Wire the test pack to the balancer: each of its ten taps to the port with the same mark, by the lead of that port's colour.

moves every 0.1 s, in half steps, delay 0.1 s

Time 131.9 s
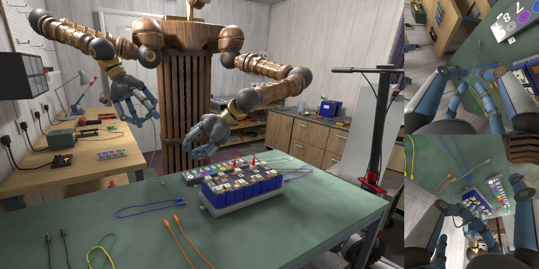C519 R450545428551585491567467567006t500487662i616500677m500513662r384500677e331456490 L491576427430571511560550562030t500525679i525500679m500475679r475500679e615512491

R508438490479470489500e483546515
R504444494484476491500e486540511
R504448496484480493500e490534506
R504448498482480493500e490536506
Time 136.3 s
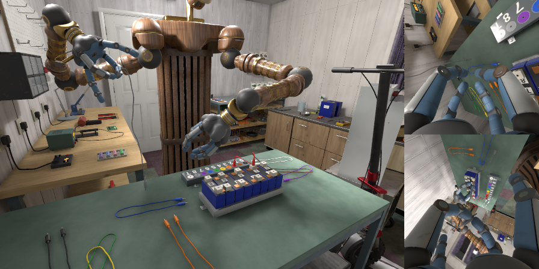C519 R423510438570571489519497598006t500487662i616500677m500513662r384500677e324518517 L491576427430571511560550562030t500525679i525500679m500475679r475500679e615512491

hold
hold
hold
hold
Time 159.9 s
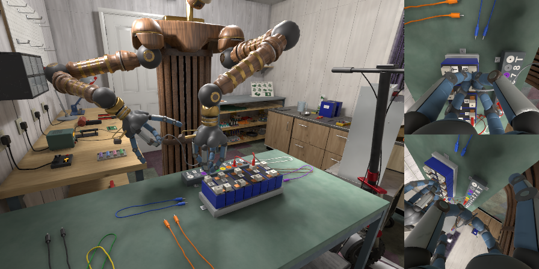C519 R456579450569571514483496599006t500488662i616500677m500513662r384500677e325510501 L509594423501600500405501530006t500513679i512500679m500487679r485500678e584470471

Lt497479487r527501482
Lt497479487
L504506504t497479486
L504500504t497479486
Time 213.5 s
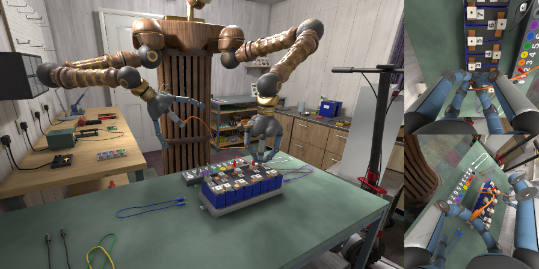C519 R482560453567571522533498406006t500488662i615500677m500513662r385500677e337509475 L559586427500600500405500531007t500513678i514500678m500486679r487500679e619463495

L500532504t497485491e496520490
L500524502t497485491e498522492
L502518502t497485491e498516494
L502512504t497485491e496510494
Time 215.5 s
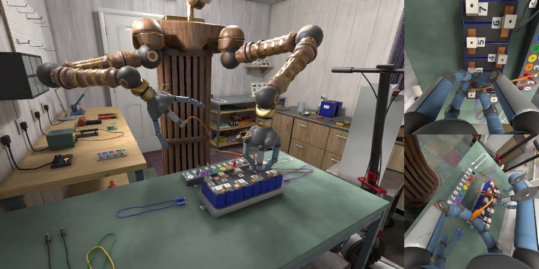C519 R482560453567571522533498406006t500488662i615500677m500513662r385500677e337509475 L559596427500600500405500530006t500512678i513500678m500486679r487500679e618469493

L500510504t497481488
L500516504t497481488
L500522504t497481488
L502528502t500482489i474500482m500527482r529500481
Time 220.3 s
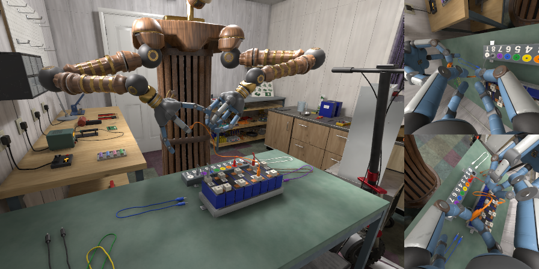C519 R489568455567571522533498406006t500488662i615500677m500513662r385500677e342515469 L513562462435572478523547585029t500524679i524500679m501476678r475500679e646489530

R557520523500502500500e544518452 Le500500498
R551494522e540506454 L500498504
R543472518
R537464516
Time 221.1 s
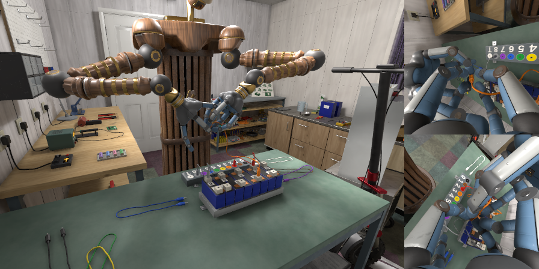C519 R509567462567571522533498405006t500488662i615500677m500513662r385500677e357517453 L512562463433570477525550583029t500524679i524500679m501476678r475500679e647490531

hold
hold
L500500502
hold
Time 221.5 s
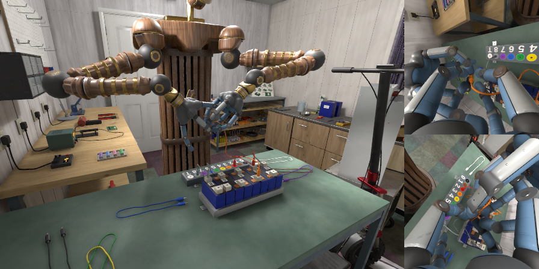C519 R508567462567571522533498405006t500488662i615500677m500513662r385500677e357518453 L512561463433570477525550583029t500524679i524500679m501476678r475500679e647490531

hold
L498500502
Lt500498500i498500500m499501501r502500500
Lt500495500i495500500m499504501r505500500
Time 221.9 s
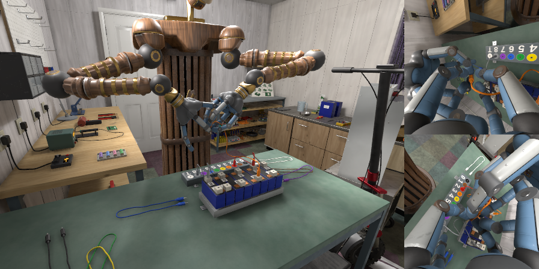C519 R508567462567571522533498405006t500488662i615500677m500513662r385500677e357518453 L512562463432570477525550583029t500524679i524500679m501476678r475500679e647490531

hold
Lt500495500i494500500m500505500r505500500
Lt500495500i494500499m500506499r505500500
Lt500495500i493500499m500507499r505500500
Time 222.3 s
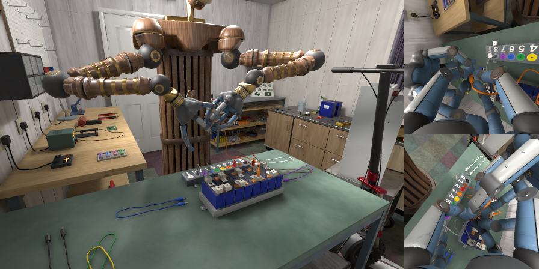C519 R508567462567571522533498405006t500488662i615500677m499513662r385500677e357518453 L512562463432570477525551583020t500519679i521500680m500479680r480500679e647490531

Lt500495500i493500499m500507499r505500500
Lt500495500i493500499m500507499r506500500
Lt500500499i493500499m500507499r506500500
L500502502t500501499i492500498m499507499r501500499
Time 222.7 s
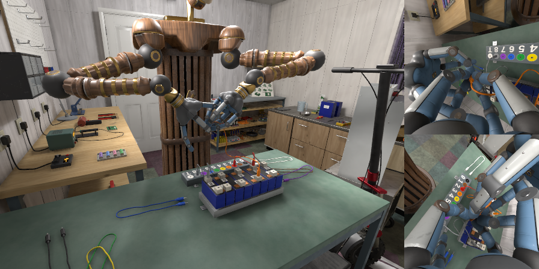C519 R508567462567571522533498405006t500488662i615500677m499513662r385500677e357518453 L512561463432570477525551583010t500514680i517499681m501484680r485500680e647490531

Li491501498m499502499
Li491501498
Lt500493497i488501493m499511494r513500494
R500496502 Lt500486492i479501486m500522487r523500487
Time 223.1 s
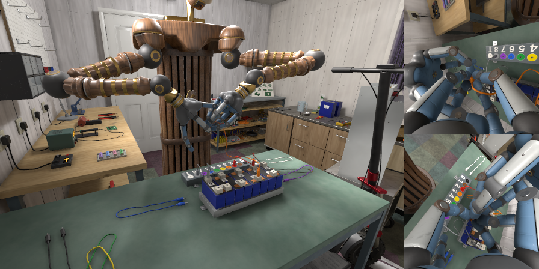C519 R508567462567571522533498405006t500488663i615500677m499513662r385500677e357518453 L512561463432570477525551583011t500516679i514499681m500485680r484500680e647490531

Lt500481488i471501478m500531479r532500479
Lm500529480r530500480
Lm499529481
Li471502480r529500481
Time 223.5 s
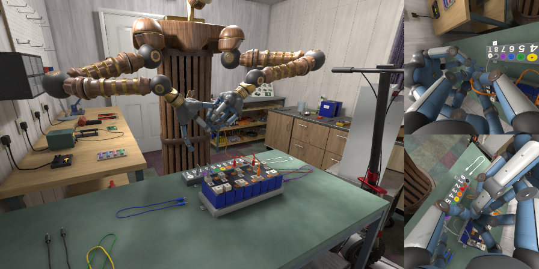C519 R509567462567571522533498405006t500487663i615500677m499513662r385500677e357518453 L512561463432570477525551583006t500514678i513499680m501488679r487500679e647490531

hold
Rt500508494m502488491
Rt500503498m501495497
Rt500499500m500501500
hold
Rt500498499m500502499
Rt500498499m500502499
Rt500495499i507500497m501505500r493500497
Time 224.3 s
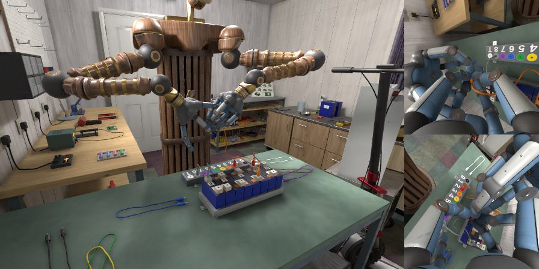C519 R508567462567571522533498405010t500485664i615500677m499515663r385500677e357518453 L512562463432570477525551583006t500514678i513499680m501488679r487500679e647490531

Rt500493499i519500490m501508500r485500492
Rt500493499i520500489r478500488
Rt500496500i519500488m501504501r482500489
Rt500500501i519500486m501500501r487500491
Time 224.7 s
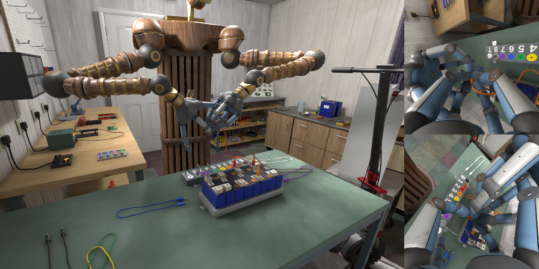C519 R508567462567571522533498405024t500478662i625500673m499521662r372500670e357518453 L512562463433570477525550583006t500514678i513499680m501488679r487500679e647490531

R496502502i521500485r490500492
R492508500i522500483m500499500r492500494 L498502502500500500500
R488510499t500501500i522500483
R484512497i522500481r498500498
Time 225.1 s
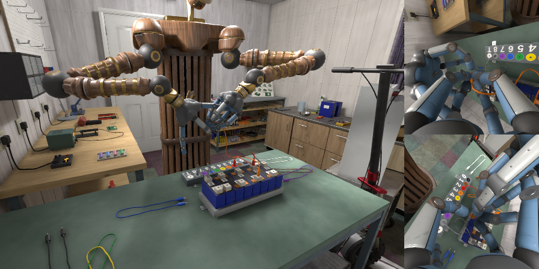C519 R507569462566572522533498405024t500478663i634500667m500522663r356500660e356518454 L512561463433571478525550583006t500514678i513499680m501488679r487500679e647489530

R474522493i519500482
R459530490 L498502504498502502500
R443508483e456490546 L504508508494508494500
R429478479i495500505e450468548 L513514511487518483500
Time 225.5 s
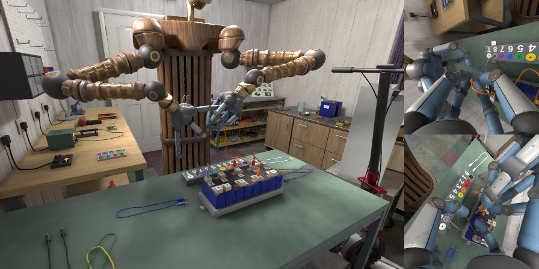C519 R502574459567571522533498406024t500478663i654500649m500522663r355500658e351520460 L512562463433571478526550583006t500514678i513499680m501488679r487500679e647490530

R423450478i491500509e446458553 L521524517483530471500
R423436478i491500509e454456550 L527534523478540463500
R418450466504506508500e462452542 L531538523478546459500
R412478452509512516500e471450531 L533540522480550459500
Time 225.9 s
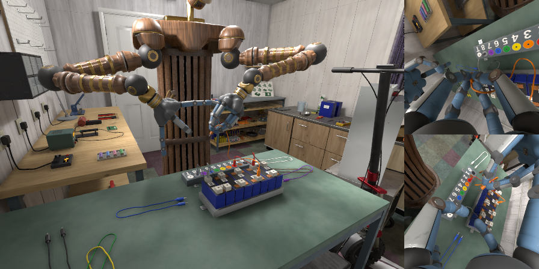C519 R485564454567571521532498405024t500478663i648500655m500522663r355500658e339511472 L517568466444581482552552568006t500514678i513499680m501488679r487500679e644481526

R411510442513518521500e481454519 L533540522484552459500t499482489i472502481m498527482
R413534434513522525500e490456504 L533540524486554461500
R413544432513526527500e496456496 L533540522490556460500
R413544434511528529500 L533542524494556462500
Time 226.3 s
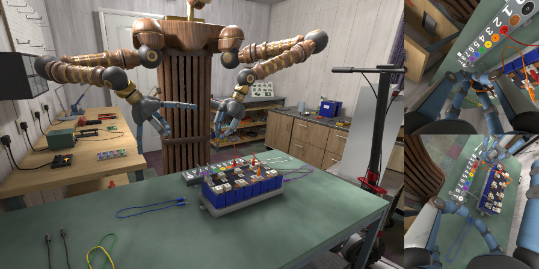C519 R465566441559578519519509402024t500478663i646500657m500522663r354500658e333501478 L524578471465593489587537533006t500514678i513500680m501488679r487500679e637469515

R413544434509528528500 L531540525498556464500
R415542434509528528500e505466484 L529540523500556464500e433472431
R413544434507530528500e509464478 L527544521503552468500e435484435
R413544434505530528500e511468477 L525550517505544474500t499482489e445504444
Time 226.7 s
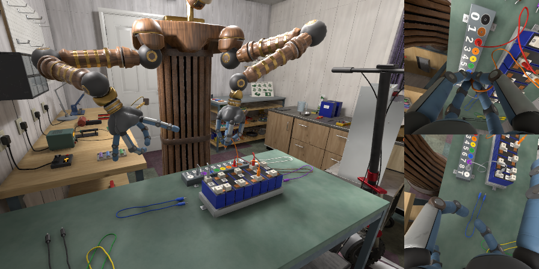C519 R446576425546587515495520402024t500478663i646500657m500522663r354500658e333494478 L532587476488599497599511490006t500514678i513500680m500488679r487500679e625462502

R415544434505530526500e513476475 L517556513503526484500t499482489e468526459
R415542434503530526500e517480471 L508554510t499482489e485542475
R415542434501530526500e517486471 L506536506t499482489e495532488
R415542434501532526500e517490471 L502512504t499482489
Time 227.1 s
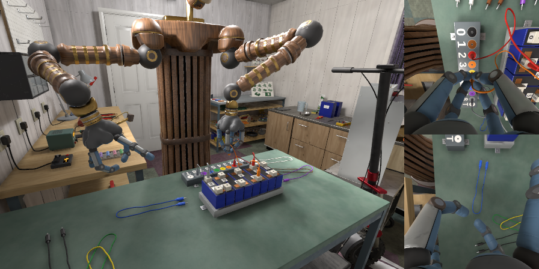C519 R426587409532594511469521407024t500478663i646500657m500522663r354500658e335488474 L536599479501600501595499469006t500514678i513500680m500488679r487500679e617466493

R413544434499532526500e519494469 Lt499482489
R415544434499532524500e522498465 Lt499482489
R417542434497532524500e524504463 Lt498482489
R419542438495530524500e524508463 Lt498482488
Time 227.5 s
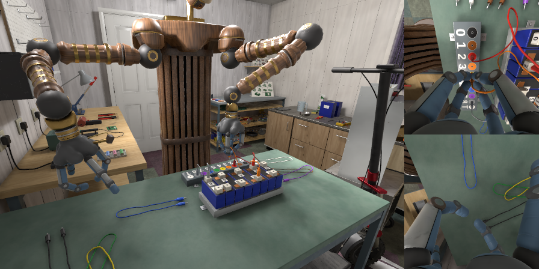C519 R406597393517598506444514418024t500478663i646500657m500522663r354500658e339487468 L536601479501600500595499470006t500514678i513500680m500488679r487500679e617468492

R434534449495526518500e523510469 Lt498482488e500504500
R450524460495520514500 Lt498482488
R467516474495514512500 Lt498482489
R477512483496510508500 Lt498482489
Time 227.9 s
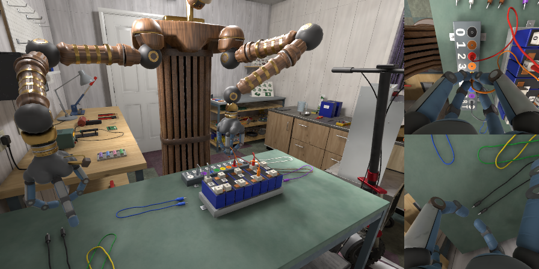C519 R390605380504600502428504431024t500478663i646500657m500522663r354500658e343489462 L536601479501600500595499470006t500514678i513500680m500488679r487500679e618468493

R490506490 Lt498482489
R500500500 Lt498482488
Lt498481488
Lt498481488
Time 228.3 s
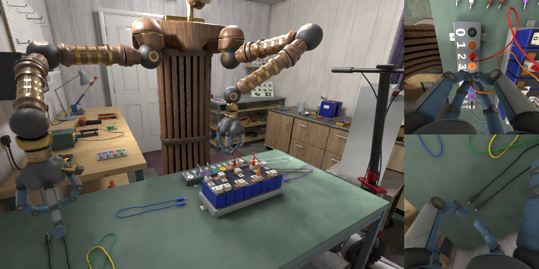C519 R387607377501600500425501434024t500478663i646500657m500522663r354500658e344490461 L536601479501600500595499470006t500514678i513500680m500488679r487500679e618468493

Lt498482489
R502498502 Lt498482489
L502506502t498482489
L502520502t498481488
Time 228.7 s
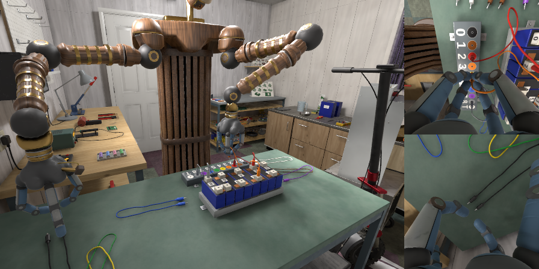C519 R387607377500600500425500434024t500478663i646500657m500522663r354500658e344490461 L536601479501600500595499470006t500514678i513500680m500488679r487500679e618468493

L500530502t498481488
L500534502498500502500t498481488
L502532502t498482488e498526494
L502526504t498481488
